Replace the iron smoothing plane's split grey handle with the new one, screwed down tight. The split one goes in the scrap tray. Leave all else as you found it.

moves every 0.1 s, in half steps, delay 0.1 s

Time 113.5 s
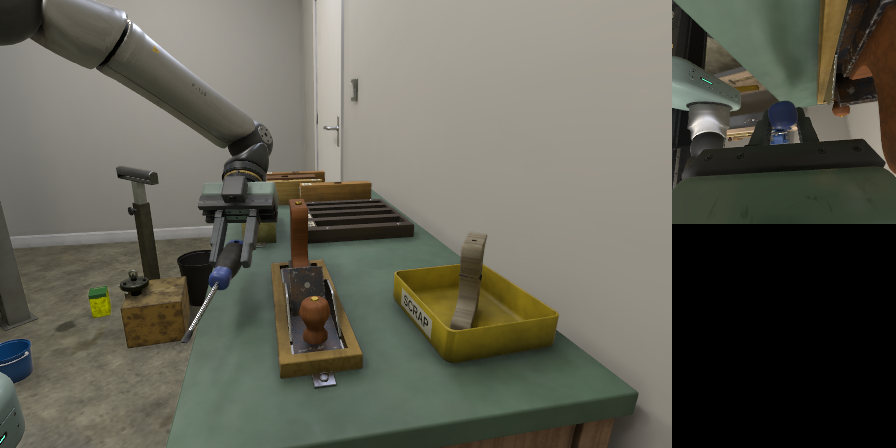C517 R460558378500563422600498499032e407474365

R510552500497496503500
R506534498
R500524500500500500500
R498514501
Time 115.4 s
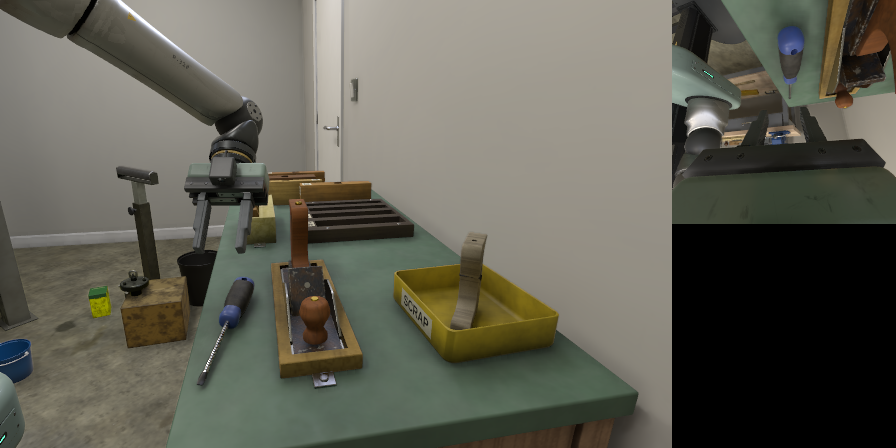C517 R457547375501571429600500501045e403466355

R489472493507500499500
R496488498503500500500
hold
hold
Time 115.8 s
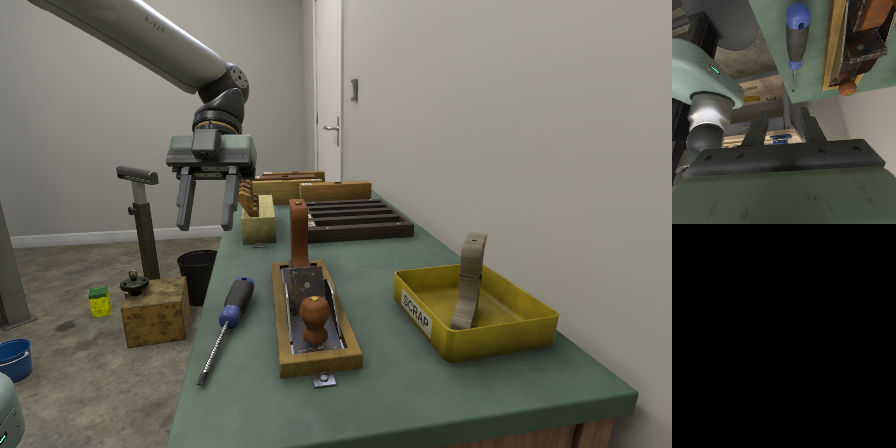C517 R454540373501575434600500501045e400461347

hold
hold
hold
hold
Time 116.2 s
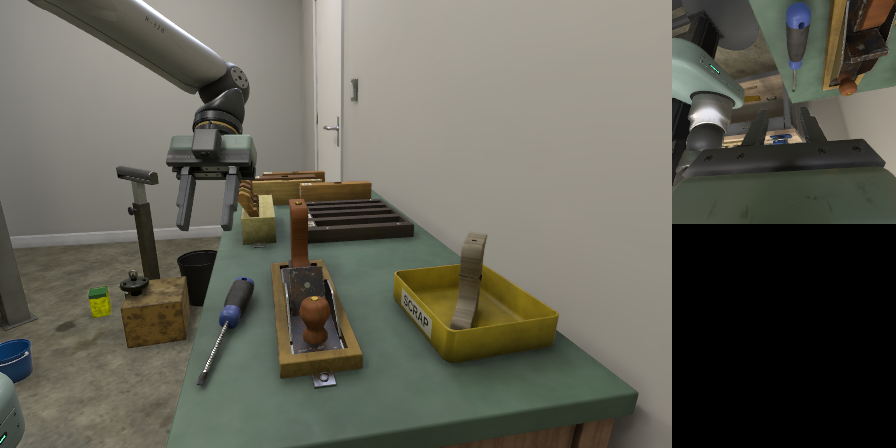C517 R454540373501575434600500501045e400461347

hold
hold
hold
hold
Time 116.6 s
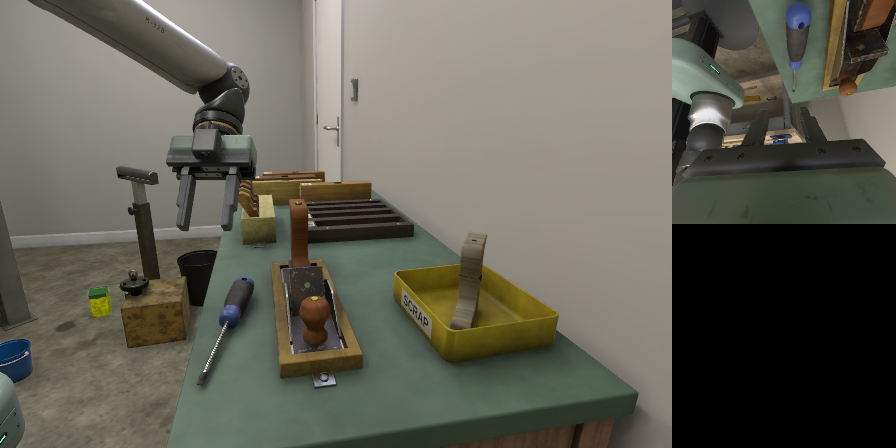C517 R454540373501575434600500501045e400461347

done
